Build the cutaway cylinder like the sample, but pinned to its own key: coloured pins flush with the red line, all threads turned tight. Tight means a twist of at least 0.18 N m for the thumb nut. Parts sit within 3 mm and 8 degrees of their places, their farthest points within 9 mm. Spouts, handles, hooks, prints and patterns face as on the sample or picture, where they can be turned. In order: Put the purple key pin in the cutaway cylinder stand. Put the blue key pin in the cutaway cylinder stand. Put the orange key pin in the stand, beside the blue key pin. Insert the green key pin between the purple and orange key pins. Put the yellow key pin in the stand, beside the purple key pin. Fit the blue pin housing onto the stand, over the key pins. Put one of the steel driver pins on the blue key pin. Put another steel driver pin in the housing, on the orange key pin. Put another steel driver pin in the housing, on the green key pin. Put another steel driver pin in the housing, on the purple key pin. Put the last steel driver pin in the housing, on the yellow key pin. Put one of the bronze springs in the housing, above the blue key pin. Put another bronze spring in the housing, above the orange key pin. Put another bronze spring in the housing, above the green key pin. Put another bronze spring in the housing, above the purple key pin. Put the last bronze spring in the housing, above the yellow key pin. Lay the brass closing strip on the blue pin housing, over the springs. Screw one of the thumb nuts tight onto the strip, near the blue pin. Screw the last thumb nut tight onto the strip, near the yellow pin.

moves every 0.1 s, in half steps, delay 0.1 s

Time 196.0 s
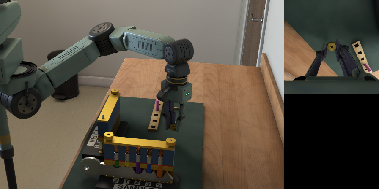C525 R528660537501600500423501564024e471614606

R410440468500468503500e482478507
R407442468500468503500e484482504
R405446467500470503500e484478501
R404450465501470501500e492484497
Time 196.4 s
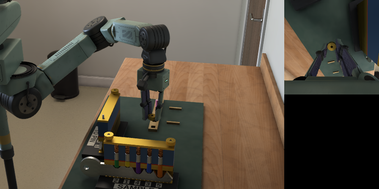C525 R509648531501600500410500544024e467609608

R404452465500470500500e490480496
R404456465499470501500e493484493
R405458467500470503500e497482489
R414468470500478503500e496480487
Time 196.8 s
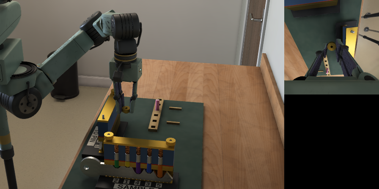C525 R492639525501600500404501526024e464605607

R425480473500486503500e501488487
R448496481e513508490
R472508489e518518493
R489512494e513516499
